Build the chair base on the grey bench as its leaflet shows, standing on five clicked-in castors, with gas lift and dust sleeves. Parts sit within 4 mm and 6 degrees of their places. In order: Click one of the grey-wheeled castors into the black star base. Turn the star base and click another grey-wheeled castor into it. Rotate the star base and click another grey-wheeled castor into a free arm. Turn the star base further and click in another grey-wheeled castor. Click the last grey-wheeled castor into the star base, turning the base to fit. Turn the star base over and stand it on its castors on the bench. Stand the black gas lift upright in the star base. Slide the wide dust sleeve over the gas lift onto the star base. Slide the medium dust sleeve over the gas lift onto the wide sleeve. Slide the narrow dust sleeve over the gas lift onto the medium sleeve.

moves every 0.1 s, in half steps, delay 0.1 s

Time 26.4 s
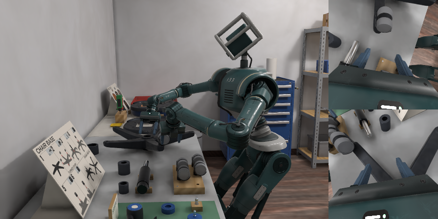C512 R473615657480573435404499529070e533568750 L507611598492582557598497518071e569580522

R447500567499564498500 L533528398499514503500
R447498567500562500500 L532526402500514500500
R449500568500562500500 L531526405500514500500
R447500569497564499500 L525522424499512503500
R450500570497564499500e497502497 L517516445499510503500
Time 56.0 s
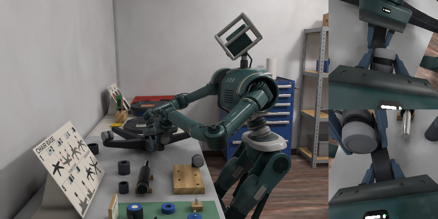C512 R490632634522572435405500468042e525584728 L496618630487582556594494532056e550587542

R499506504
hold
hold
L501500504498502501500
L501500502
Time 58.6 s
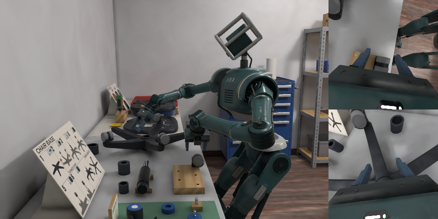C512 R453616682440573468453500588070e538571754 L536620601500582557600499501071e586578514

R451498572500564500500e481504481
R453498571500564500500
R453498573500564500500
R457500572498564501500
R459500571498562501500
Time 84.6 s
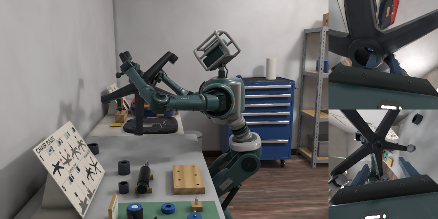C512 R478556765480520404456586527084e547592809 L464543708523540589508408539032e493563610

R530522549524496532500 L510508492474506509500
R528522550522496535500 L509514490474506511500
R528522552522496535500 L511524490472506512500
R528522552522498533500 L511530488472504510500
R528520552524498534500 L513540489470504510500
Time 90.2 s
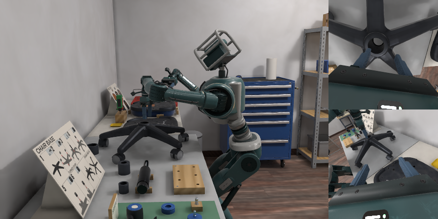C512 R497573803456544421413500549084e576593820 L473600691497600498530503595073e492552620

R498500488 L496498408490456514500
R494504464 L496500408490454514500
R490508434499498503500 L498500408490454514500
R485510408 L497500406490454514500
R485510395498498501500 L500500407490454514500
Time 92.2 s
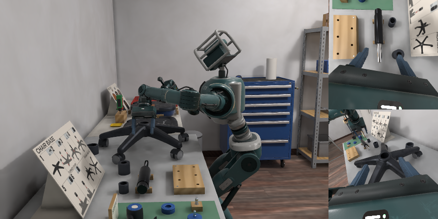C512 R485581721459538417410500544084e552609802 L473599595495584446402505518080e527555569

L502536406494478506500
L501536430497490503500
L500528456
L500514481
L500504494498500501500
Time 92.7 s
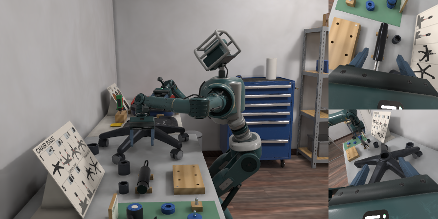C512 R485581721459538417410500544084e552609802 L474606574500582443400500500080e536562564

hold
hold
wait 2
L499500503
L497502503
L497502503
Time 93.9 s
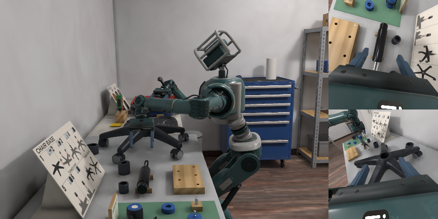C512 R485581721459538417410500544084e552609802 L473608574500582442400500500080e536562564

L510582480
L511598477
L507598478
L503592484
L501576489
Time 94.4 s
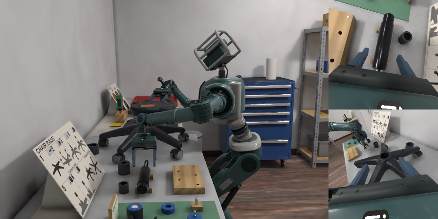C512 R485581721459538417410500544084e552609802 L476630569500582442400500499080e538566563

L499564492
L499552492
L500544494
L501526496
hold
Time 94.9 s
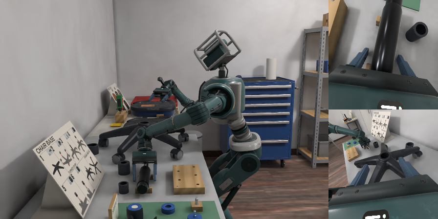C512 R485581721459538417410500544084e552609802 L476645567500582442400500499080e535568564

hold
L500500500502500499460
L500500500500500500460
L500500500500500500460
L500500500500500500460
L500500500500500500460
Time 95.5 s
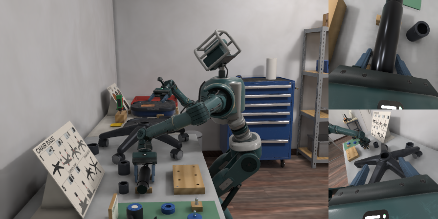C512 R485581721459538417410500544084e552609802 L476645567500582443400500499059e535568564

L500500500500500500460
L500494500500500500490
L500472500502500499490
L498442501506500500490
L499408503507502502500
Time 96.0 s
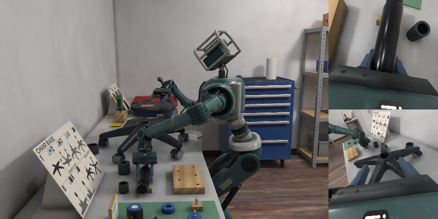C512 R484581721459538417410500544084e552609802 L476644567501582443400501499049e536568564

L500384506506502500500
L499380511510500499500
L498382518515500499500
L498390532520502497500
L499394547525504498500
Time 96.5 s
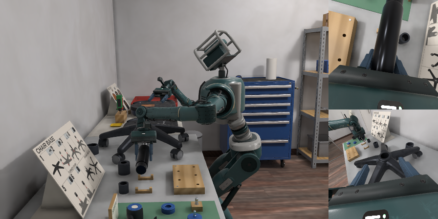C512 R485581721459538417410500544084e552609802 L476618569501588453400501500049e543566561

L496406563531504498500
L496418573533504497500
L495430578535504497500
L496436582535504497500
L497440584535504497500
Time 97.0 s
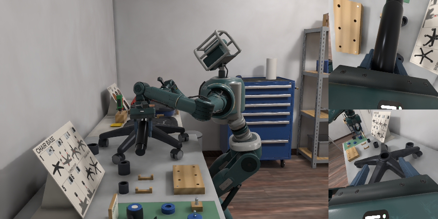C512 R485581721459538417410500544084e552609802 L475596584502598481400503504049e539562563

L496440586535504497500e475472515
L494442589537504498500
L494442593537502498500
L495446601537502496500
L494450606535504497500
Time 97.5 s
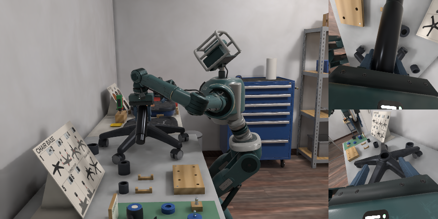C512 R485581721459538417410500544084e552610802 L474583606505599515400504508049e533557566

L494454612535504498500
L495458616535504498500
L495460616535504497500
L495460616535502497500e470484523
L493460616535502498500e469482526
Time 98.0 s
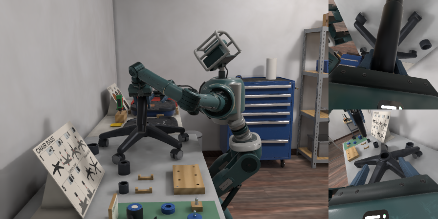C512 R485581721459538417410500544084e552610802 L473572635509589546401503512049e525553571

L494458618535502498500
L494458618535502497500
L495458616535502497500
L495462614533502497500
L495468609529502498500
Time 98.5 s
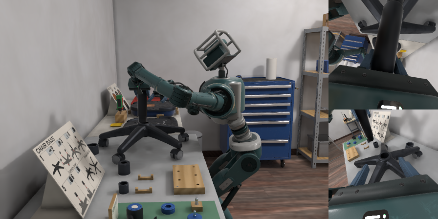C512 R485581721459538417410500544084e552609802 L471563664512570571401502515049e516551578

L494480599521502499500
L494490589513500500500
L496498573e471488539
L495500554e479486532
L496498531e489490518
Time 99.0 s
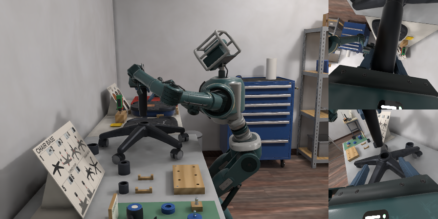C512 R485581721459538417410500544084e552609802 L470560689514557581402500517049e507550589

Le496496508
hold
hold
hold
L503514503
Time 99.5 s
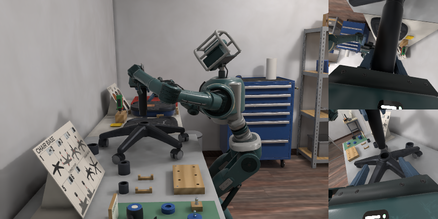C512 R485581721459538417410500544084e552609802 L469560693514557581401500517049e505549591

L503532508
L503544508
L502540506
L503534503
L503528501
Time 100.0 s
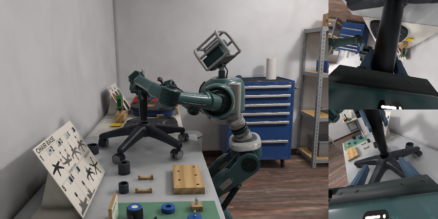C512 R485581721459538417410500544084e552609802 L470569695514557581401500517049e505553590

L502524499
L502528499
L499536498
L499544498
L501554497
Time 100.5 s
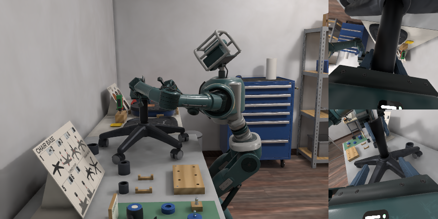C512 R485581721459538417410500544084e552609802 L470578695513557581401500517049e505556589

L502558499
L499580498
R496504499500500500500 L497604497
R493504498 L497598492
L503548497
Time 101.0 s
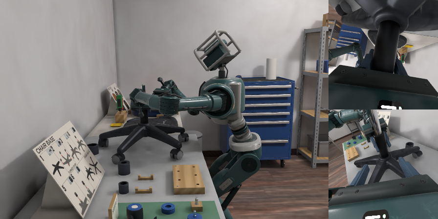C512 R484582721459538417410500544084e552610802 L469593695513557581401500516049e505562589

L503528497
L501518497
hold
L502504499500500500527
hold
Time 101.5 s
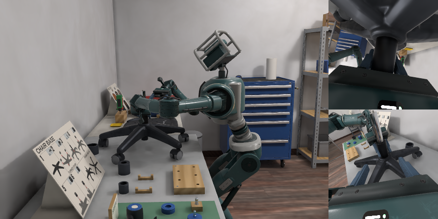C512 R485581721459537417410500544084e552610802 L470600695513557581401500516049e505566589

hold
hold
hold
hold
L501498496
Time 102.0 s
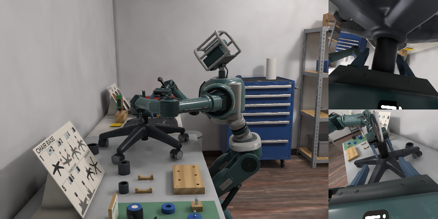C512 R485581721459537417410500544084e552610802 L470600695513557581401500516076e505566588

L496488476
L490474453
L484464429499502503500e529482467
L480460422496506508510e528482469
L469472434489512517500
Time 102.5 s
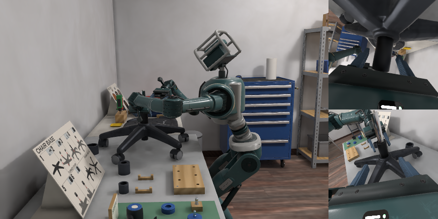C512 R485581721459537417410500544084e552610802 L467594684513558581401499517076e508564584

L457490455484518527500
L452506476480522534500
L452514489479524537500
L453516497477524538500
L453516497479524537500
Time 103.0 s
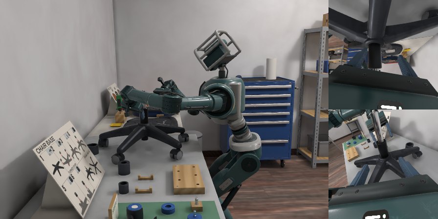C512 R485581721459537417410500544084e552610802 L457594675509572568410477536086e507561586

L452516495479524537500
L450514496479522537500
L450512496479522537500
L450514496479522537500
L450514496479524537500
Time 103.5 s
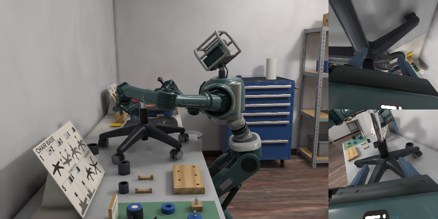C512 R485581721459537417410500544084e552610802 L444597674496585553430460560086e501558594

L450514496477524538500
L450512496479524537500
L450510496479522537500
L450510496479522537500
L449510499479522537500
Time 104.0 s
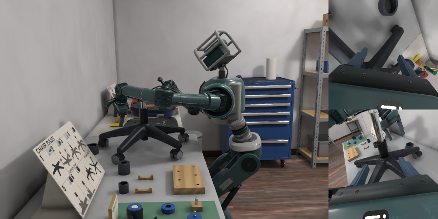C512 R485581721459538417410500544084e552610802 L431601673477590538460456580086e498556600

L449510499479524537500
L449510499479524537500e494494515
L451510498479524537500
L449508499479524537500
L449508499481522536500
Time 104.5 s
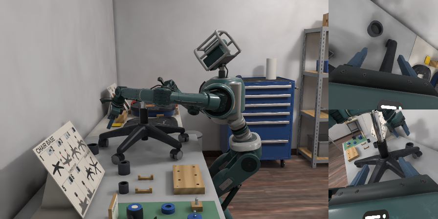C512 R485581721459537417410500544084e552609802 L418603673455585528493465593086e496555604

L449508499481522536500
L449512500479524537500
L449520500479524537500
L448532501481522536500
L448546503482520534500
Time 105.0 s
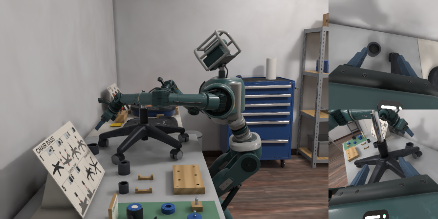C512 R485581721459537417410500544084e552610802 L404607672435572525521485597086e495558607

L453568505484516527500
L462584507489512518500
L476580504495506510500
L486560503499502504500e494530521
L494532502
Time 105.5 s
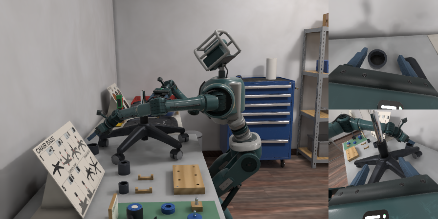C512 R485581721459538417410500544084e552610802 L394625673426562526534500594086e492569614

hold
L500500500500500500500
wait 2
L506504487
L509510478
L498530482
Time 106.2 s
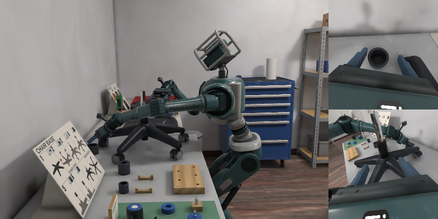C512 R485581722459537417410500544084e552610802 L395628672426562527534500594086e492571615

L483548500
L479556507
L483550506
L487540505
L489532506
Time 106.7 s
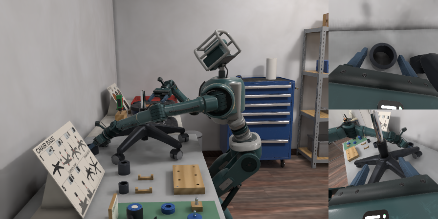C512 R485581721459538417410500544084e552610802 L391639672426562527534500594086e491578619

L494518502
L497508499
hold
L500500500500500500460
L501500502500500500460
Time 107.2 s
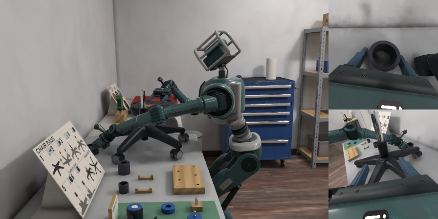C512 R485581721459537417410500544084e552609802 L390643672426562527534500594086e491581622

L500498500500500500460
L500500500500500500460
L500500500500500500490
L500500500500500500490
L500494500500500500490
L504472499
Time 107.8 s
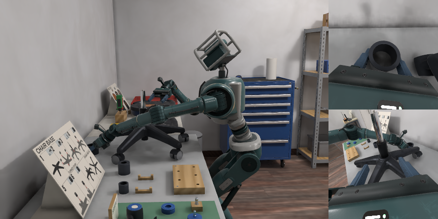C512 R485581721459537417410500544084e552610802 L390643672426562527534500594067e491581622

L508442497500502500500e502458470
L513412495500504500500e503440459
Re501506496 L517396494500504500500e506434456
L517388494500504500500
L520388495500504500500
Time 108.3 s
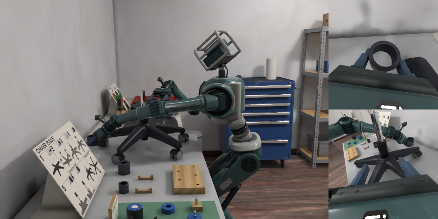C512 R485581721459537417410500544084e552610802 L392626671426561528535500594067e492570615

L524388496500506500500
L533390497500508500500
L542394498500512500500
L551398500500514500500e526448459
L559404499499516498500
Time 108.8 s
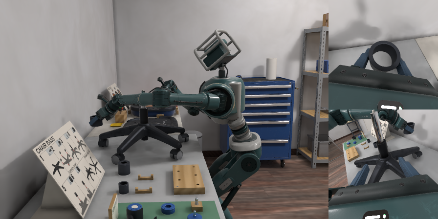C512 R485581721459537417410500544084e552610802 L400598670428561533541500591067e496556604

L568408500499518498500
L575412502500520500500
L579418502500522500500
L582418504500522500500
L582418504500522500500
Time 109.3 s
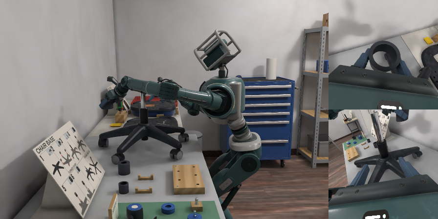C512 R485581721459537417410500544084e552610802 L418574671434561544556500583067e505547592

L586422504499524498500
L590430503499526498500
L598440502500526500500e538490464
L599454500500526500500
L584470499501522497500
